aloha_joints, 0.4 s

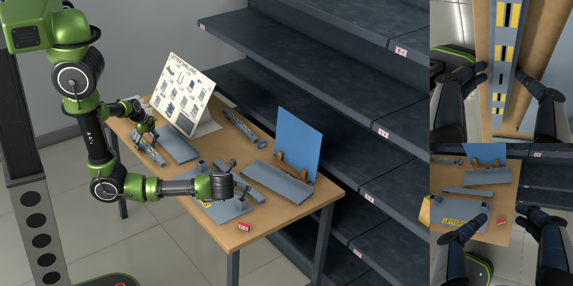R joints 26 0 95 61 -100 28, 550 -250 260, 69 32 -65, 42 -91 0, 46, tips 0 -32 145, 12 31 146, -12 31 146. L joints 38 2 64 28 -36 133, 418 450 19, -5 0 -100, 98 17 -5, 46, tips 0 32 145, 12 -31 147, -12 -31 147. Torso joints 797. Base. Camera -86 -1514 1421, 33 75 -57, 92 -40 0
[0.664, 0.043, 1.122, 0.497, -0.632, 2.325, 0.37, 0.000, 0.032, 0.145, 0.012, -0.031, 0.147, -0.012, -0.031, 0.147, 0.448, -0.002, 1.656, 1.059, -1.738, 0.497, 0.37, 0.000, -0.032, 0.145, 0.012, 0.031, 0.146, -0.012, 0.031, 0.146, 0.797, 0.000, 0.000, 0.000]

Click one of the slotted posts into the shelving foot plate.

[0.664, 0.042, 1.123, 0.497, -0.632, 2.325, 0.18, 0.000, 0.018, 0.142, 0.012, -0.020, 0.145, -0.012, -0.020, 0.145, 0.449, -0.002, 1.655, 1.059, -1.739, 0.497, 0.37, 0.000, -0.033, 0.145, 0.012, 0.031, 0.146, -0.012, 0.031, 0.146, 0.797, 0.000, 0.000, 0.000]
